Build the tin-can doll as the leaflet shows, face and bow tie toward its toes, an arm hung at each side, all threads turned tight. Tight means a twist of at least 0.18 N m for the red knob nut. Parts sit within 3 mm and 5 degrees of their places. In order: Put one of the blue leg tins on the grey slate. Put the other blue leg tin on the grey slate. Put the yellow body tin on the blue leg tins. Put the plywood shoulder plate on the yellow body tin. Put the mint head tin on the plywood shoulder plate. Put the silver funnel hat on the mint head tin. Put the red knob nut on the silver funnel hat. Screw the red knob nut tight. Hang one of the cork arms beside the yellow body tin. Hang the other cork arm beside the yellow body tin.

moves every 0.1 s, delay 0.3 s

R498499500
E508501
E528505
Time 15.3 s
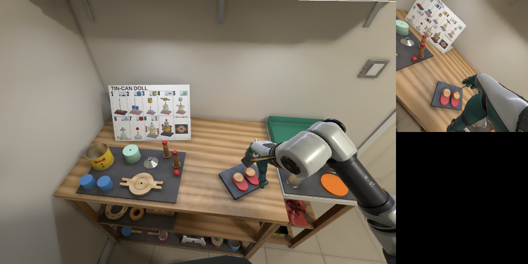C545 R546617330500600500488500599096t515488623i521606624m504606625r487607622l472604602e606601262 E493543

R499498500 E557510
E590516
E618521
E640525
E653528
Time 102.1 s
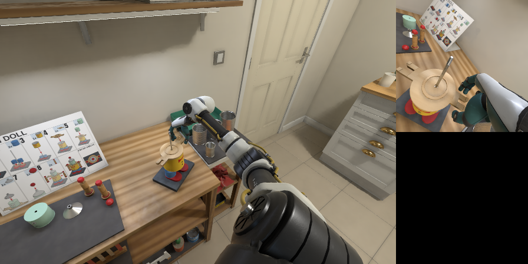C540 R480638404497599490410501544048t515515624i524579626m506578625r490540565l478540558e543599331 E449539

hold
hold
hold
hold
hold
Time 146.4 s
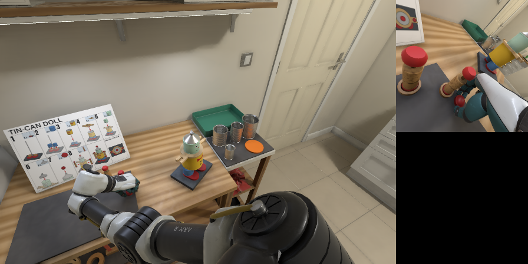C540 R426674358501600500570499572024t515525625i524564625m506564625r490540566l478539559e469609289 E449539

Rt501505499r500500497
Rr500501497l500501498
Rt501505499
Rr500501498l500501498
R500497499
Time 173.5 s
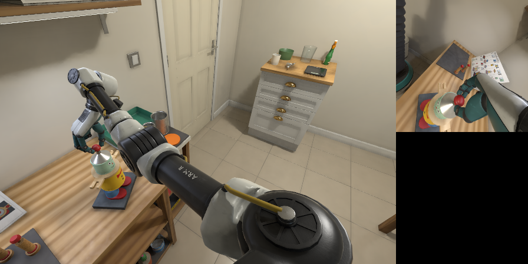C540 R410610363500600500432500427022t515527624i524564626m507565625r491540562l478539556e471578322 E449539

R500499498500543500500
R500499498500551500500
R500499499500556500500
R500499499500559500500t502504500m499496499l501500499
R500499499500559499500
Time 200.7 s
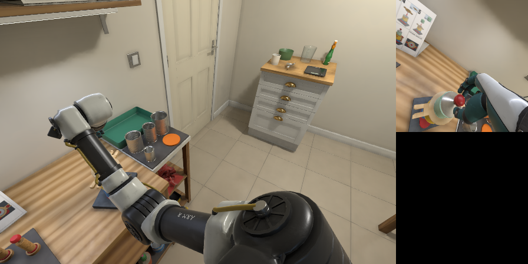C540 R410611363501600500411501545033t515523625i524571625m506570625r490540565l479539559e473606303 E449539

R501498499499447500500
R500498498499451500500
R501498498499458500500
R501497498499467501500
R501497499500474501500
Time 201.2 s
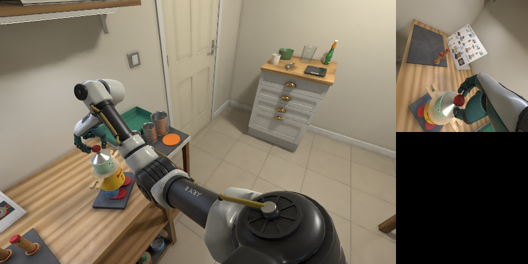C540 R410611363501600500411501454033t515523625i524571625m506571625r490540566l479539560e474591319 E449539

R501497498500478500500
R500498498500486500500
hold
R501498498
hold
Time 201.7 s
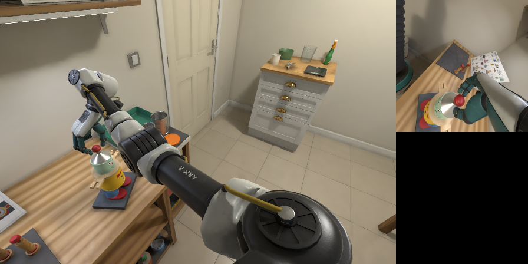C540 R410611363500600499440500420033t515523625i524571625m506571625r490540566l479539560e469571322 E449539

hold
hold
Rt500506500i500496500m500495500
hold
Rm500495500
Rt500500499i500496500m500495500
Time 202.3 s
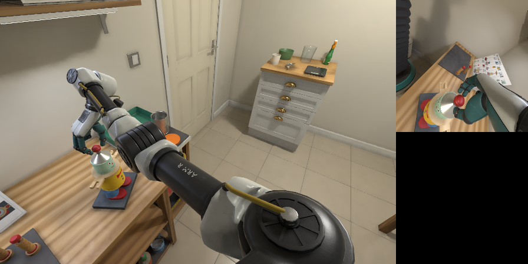C540 R410611363500600500441500420031t515524625i524570625m506570625r490540566l479539560e469571322 E449539

Ri500496500m500495500
Rm500500499
Ri500501500m500499499
Rt500505500i499500500m500498499r500500499l500500499
R501499498500505500500r500500497l500500497
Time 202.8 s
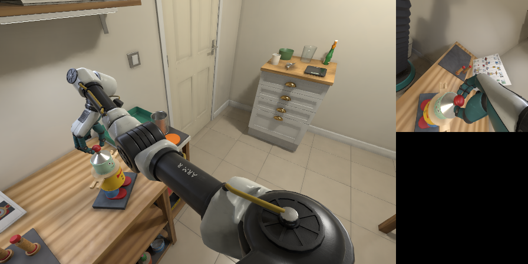C540 R410611363500600500441500420024t515525624i524564625m506564625r490540566l479539560e469571323 E449539

R501498498500513500500
R501499498500520500500i500498499m500496499r500500497
R501499498500524500500t501504499r500501498l500501498
R501499498500532500500
R501499498500540499500i500498500r500501499
R501499498500547499500
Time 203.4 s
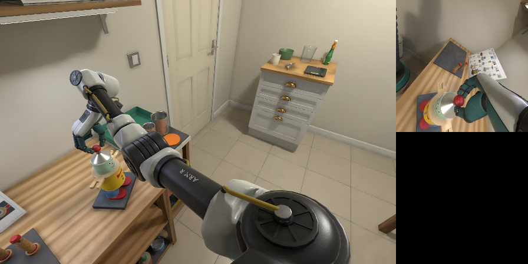C540 R410611363500600500426500433023t514527624i524565625m506565626r490540562l479539557e473583321 E449539

R500499498500551500500
R500499498501554500500
R500499498501555500500
R500499498500555499500
R500499498500555499500
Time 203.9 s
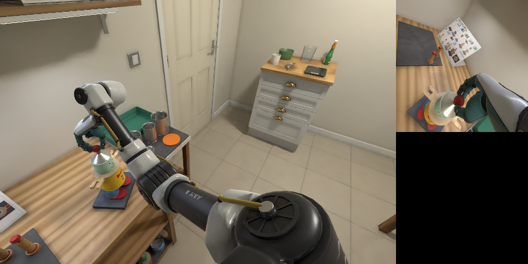C540 R410611363500600499400500502023t514527624i524565625m506565626r490541561l479540555e476603310 E449539

R500499498500555499500
R501499498501555499500
R500499498501554498500
R500499498500554498500
R500499498500555499500
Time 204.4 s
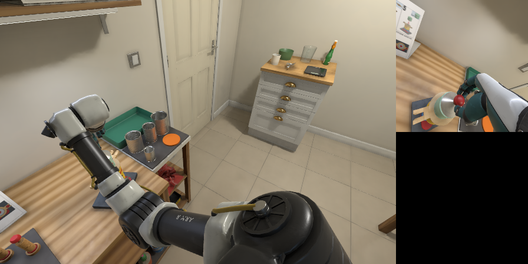C540 R410611363499600499444500583023t515527624i524565625m506565626r490541561l479540555e467605293 E449539

R500499498500554499500
R500499498500551499500t502504499r500500499
R500499498500546499500
R501498498501533499500
R501497498501517500500
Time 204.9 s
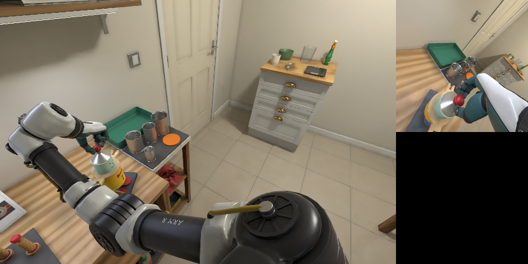C540 R410611363500600499534501594023t515527624i524565625m506564626r490541561l479540555e457591293 E449539

hold
hold
hold
hold
R499498499
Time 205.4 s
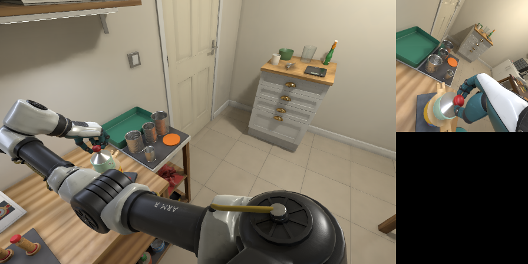C540 R410611363500600500567500574023t516527624i524565625m506564625r490541561l479540555e455583296 E449539

R498498499
hold
hold
R499498499500498500500t500503500m500498500
R499498499500496500500t500501500i500499500m500499500
R499498499500492500500t500499500i500501500m500501500
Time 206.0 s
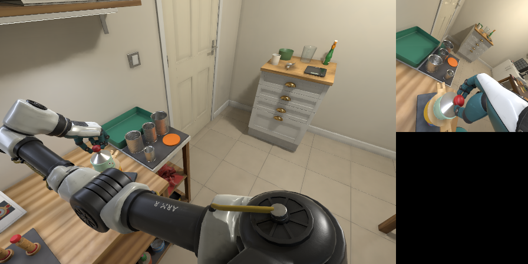C540 R410611363500600500567500574023t516527624i524565625m506564625r490541561l479540555e454582296 E449539

R499498498500487500500t500497500i500504500m500503500
R500498498500477500500t500496500i500505500m500504499
R501498498500466500500t500497500
R501499498500457501500t500499500i500503500m500504500r500500501
R501499498500451501500m500503500r500500502l500500502
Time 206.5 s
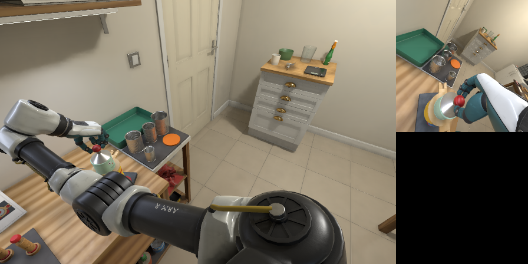C540 R409611363501600500556500583027t515525624i524567625m506566626r490541561l479540555e456588294 E449539

R501498499501448500500r500500503
R501498499501448500500
R500498499500448500500r500500502l500500502
R500498499500447500500r500500502
R500498499500447500500
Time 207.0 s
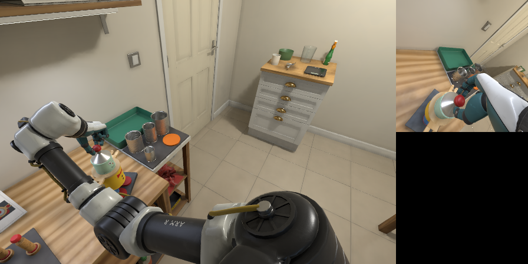C540 R409611363500600500480500598033t515523624i524571625m506571625r490541563l478540557e464603291 E449539

R501498498500447500500r500500502l500499501
R501498498500447501500r500499501
R501498498499447501500
R501498499499448500500l501500500
R500497499499448500500
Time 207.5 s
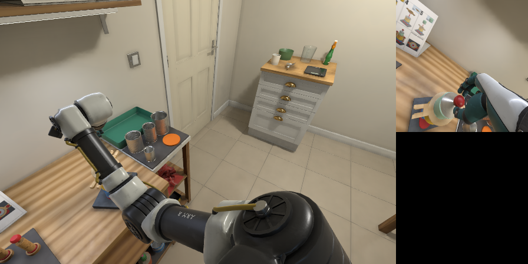C540 R409611363501600500410501544033t515523624i524571625m506571625r490541566l478540559e474605305 E449539

R500498498499450500500
R501498498499453500500
R501498499499461500500
R501497499500470500500
R501498498500476500500
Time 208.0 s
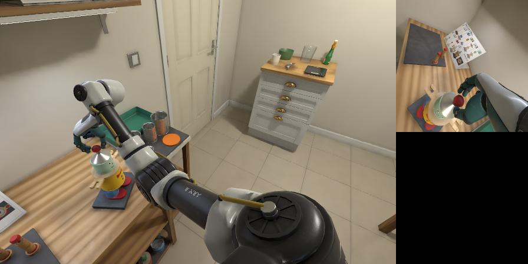C540 R409611363501600500410501457033t515523624i524571625m506571625r490540566l479539559e474589319 E449539

R501498498500480500500
R501498498500488500500
hold
hold
hold
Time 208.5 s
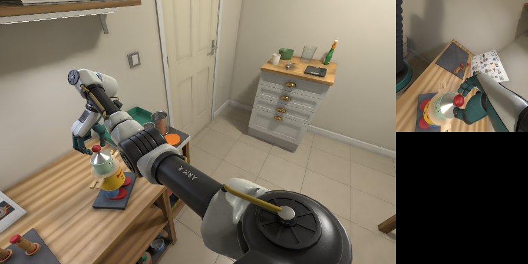C540 R409611363501600500440500420033t515523624i524571625m506571625r490540566l479539559e468569323 E449539

hold
hold
R501498497
hold
R502498497
hold
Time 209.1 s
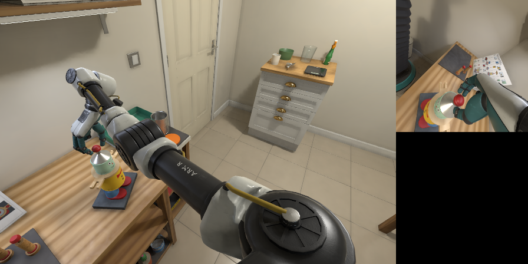C540 R409611363501600500441500419033t515523624i524571625m506571625r490540566l479539559e468569323 E449539

hold
hold
Rt500505500i500495500m500495500
hold
Ri500495500m500495500
Rt500504500i500495500m500495500
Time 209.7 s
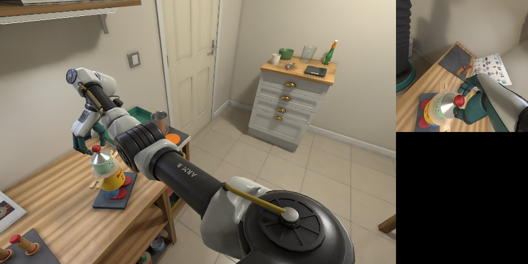C540 R410611363501600500441500419031t515524624i524570625m506570625r490540566l479539559e468570322 E449539

Rt499499500i500495500m500495500
Rt499500500i500499500m500499500
Rt500505499i499498499m500498499r500500499l500500499
Ri499499499r500500497l500500498
R501499498500502500500t500507499i499498500m500497499
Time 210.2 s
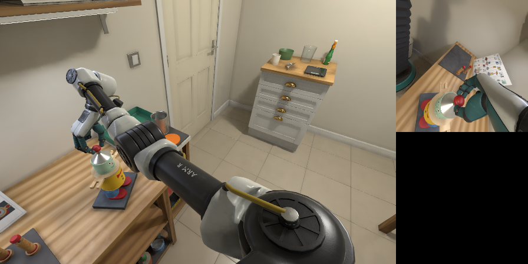C540 R410611363501600500441500419024t515526625i524564626m506565626r490540566l479539559e468570323 E449539

R501498498500510500500t500505499i500497500r500500497l500500498
R501498498500518500500r500501498l500500498
R501499497500522500500t501505499
R501499498500527500500
R501499498500535500500
R501499498501544500500
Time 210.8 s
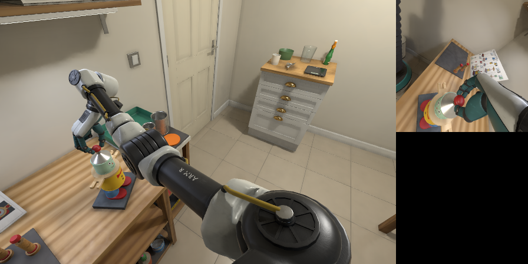C540 R410611363501600500428500430022t514528624i524564626m506566626r491540562l479540556e472582321 E449539

R501499498501550500500t503505499i499498499r499501499l500501499
R500499499500554500500
R500499499500556500500
R500499499500556499500t502504499m500494498
R500499498500556499500
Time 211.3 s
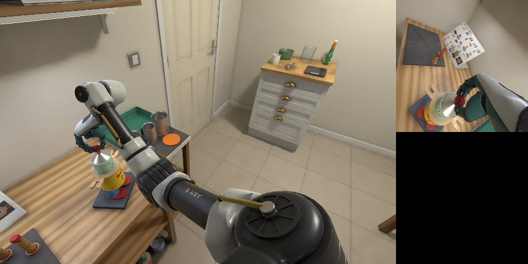C540 R410611363500600500400500493022t515529624i524564626m506567626r490541561l478540555e477602311 E449539

R500499498500557499500
R501499498501556499500
R501499498501556499500
R500498498500556499500t503504499i499496499m500498499
R499498498500557499500
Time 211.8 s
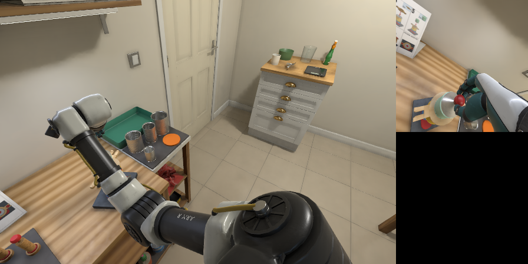C540 R410611363500600499439501579022t515528624i524565626m507565626r490542561l478541555e468606294 E449539

R499499498500556498500
R500499498500554498500
R500498498500548499500
R500498499500542500500
R501498499500529500500
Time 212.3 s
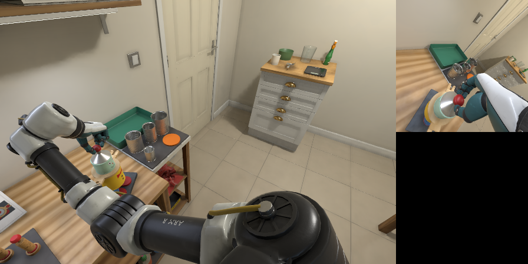C540 R410611363500600499532501595022t515528624i524565626m507564625r490542561l478541555e458592293 E449539

hold
R501498497500503500500
hold
hold
R501498498500499500500t501504500i500498500m500498500
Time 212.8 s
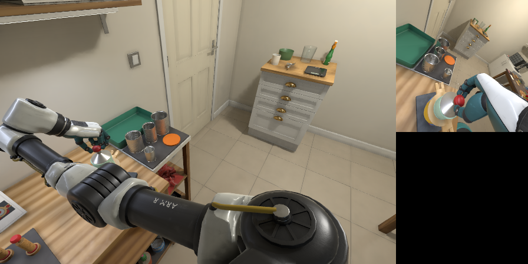C540 R410611363500600500574500568022t516527624i524564625m507565625r490542561l478541555e454579297 E449539

R501498498500497500500t500501500i500499500m500499500
R501498498500494500500t500499500i500501500m500502500
R500498498500490500500t500496500i500504500m500504500
R500498498500482500500t499495500i500505500m500505500
R500498498500474500500m500504500
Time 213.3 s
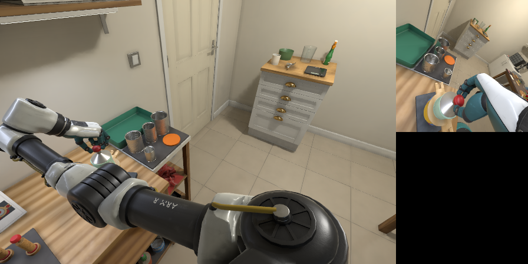C540 R410611363500600500572500570023t517527625i524565626m507565626r490542561l478541555e454581297 E449539

R501499498501466500500t499499500i500503500m500503500r500500502l500500502
R501498499501462500500
R501498499500459500500
R500498499500459500500r500500502l500500502
R500499499500463500500r500500502
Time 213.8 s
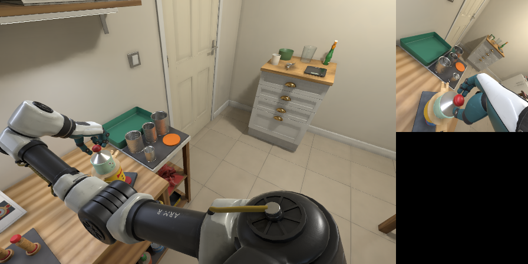C540 R410611363500600500537500593033t516522625i524570626m507570626r490541562l478541556e459595292 E449539

R500498498501469501500
R500498498501481501500r500499501l501499501
R501498498500492500500r500499501
R500498499
Rr500499501l500499501
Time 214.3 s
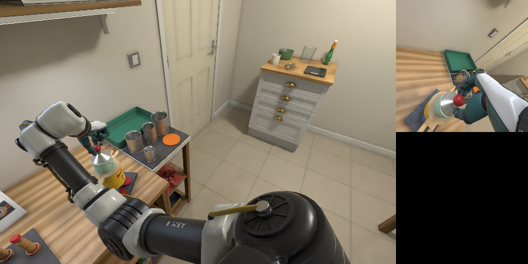C540 R410611363500600500476500597033t515523625i524571626m507571626r490541564l478540558e464603290 E449539

hold
Rt501510500i497493500m497492500r500500501
Rl501500500
Ri497493500m498492500
Rt500509499i498492499m500495500
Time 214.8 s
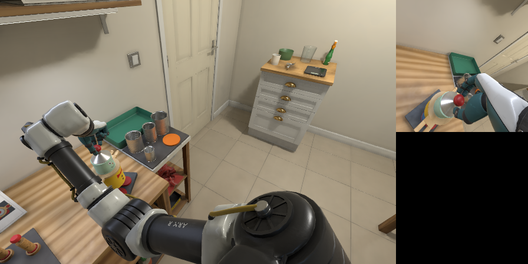C540 R410611363500600500473501596033t515523625i524571626m507571626r490540566l478539560e464603291 E449539

Rt501513497i499490498m500493498
Rt501517496i499490498m500490497
Rt501518496m500488496
Rt501519495m501488495
Rt500520495
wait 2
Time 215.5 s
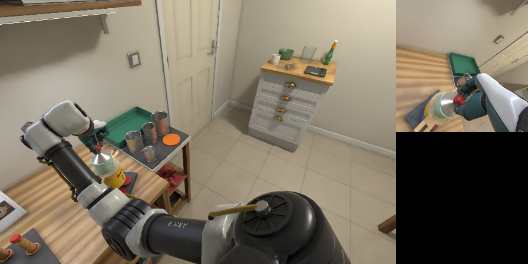C540 R410611363500600500473500596021t516528626i521566627m504562626r490540566l479539560e464603291 E449539

R501500498
R501502498500502500500
R501502498500511500500
R500502498500522500500
R500502498500531499500
R501502498500536499500
R501502498500538499500
R501502498500538499500t501507497m500497498
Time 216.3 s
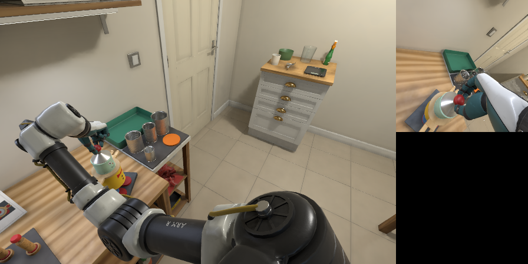C540 R410611363500600500498500600020t513529626i522565627m504563626r490540566l479539560e462600290 E449539

R502501498500539499500t503510496m501496498
R500501499500538500500t504510496m501496498
R500500499500535500500t506514495m501496498
R500499498500529500500t509518494m500496498
R500498498500518500500t512522494
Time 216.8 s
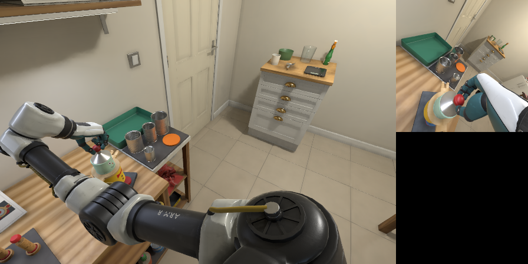C540 R410612363500600500559500581019t510529624i521564627m504561625r490540566l479539560e455586295 E449539

hold
hold
Rt508502501m500498500
Rt509504501m500497501
Rt504503500i499495499m500499500
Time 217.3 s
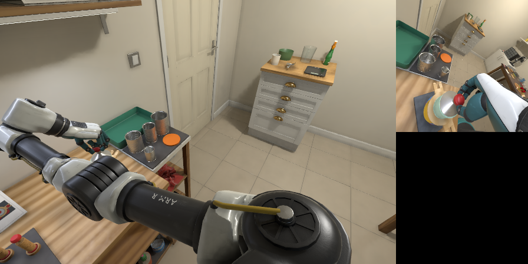C540 R410612363501600500579500561018t510531624i521566627m504562625r490540566l479539560e453575299 E449539

R500496499500498500500t498503498i500501500m500500499
R500496498500495500500t498502498i500504500m500503499
R500496498501491500500t499499499i500506500m500505500
R500497498501484500500t501495500i500510499m500509500
R501498499500474500500t503494500i501505499m501507500
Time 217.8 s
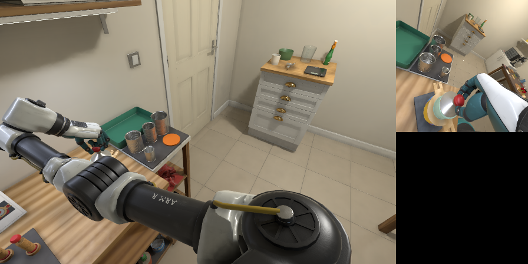C540 R410611363501600499577500564022t510528624i521566627m504563625r490540566l479539560e453576298 E449539

R501498498500464500500t504496500i502501499m502504500
R501498498500457500500
R501499498500456500500
R501499499500459500500i501499500
R500498499501470500500
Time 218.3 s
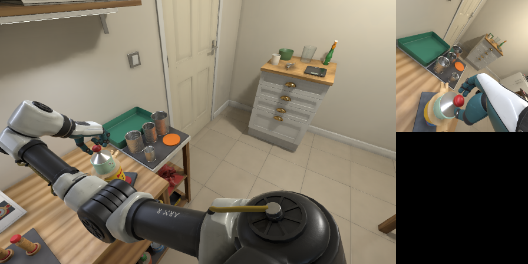C540 R410611363500600499537500593034t514522624i523572626m506571625r490540566l479539560e458593292 E449539

R500498498501484500500
hold
hold
hold
hold
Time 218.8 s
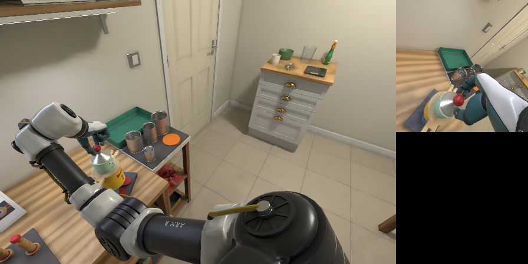C540 R410611363501600500495500600034t514522624i524571626m506571625r490540566l479539560e462601290 E449539

Rt501504501i500494500m500495500
hold
R500498499t501504500i500494500m500495500
Rt500506500i500493500m500495500
Rt500506500i500499500m500495500
Rt499500500m500495500
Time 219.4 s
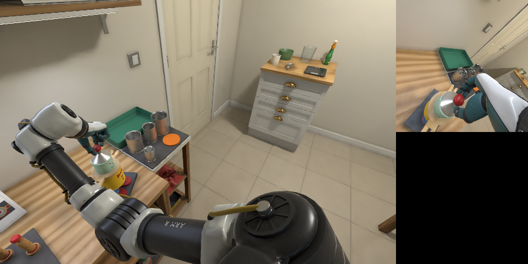C540 R410611363501600500495500600026t515526625i524567626m506566625r490540566l479539560e462601290 E449539

Rt500506498i499493498m500497499
Rt501518494i498487496m500493496r500500497l500501498
Rt503525491i498484495m500489494l501500497
R500500498t503524492m500490495r500500497
R500501498500502500500r500500497l501500497
R500501498500511500500r500500497
R500500498500523500500t503526491i497484495m499489496l500500498
